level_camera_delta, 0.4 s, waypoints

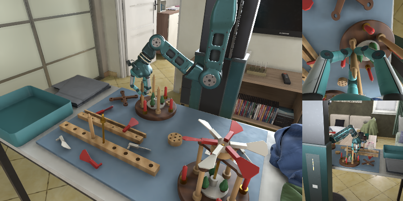R -41 452 829, 0 100 3, 97 -1 23, 6, tips 0 -10 150, 11 6 151, -10 6 151. Base. Camera 566, 0 52 86, 100 -1 0

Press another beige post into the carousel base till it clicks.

R502499500499500499494t500499500i500500501m500500501 B500500500
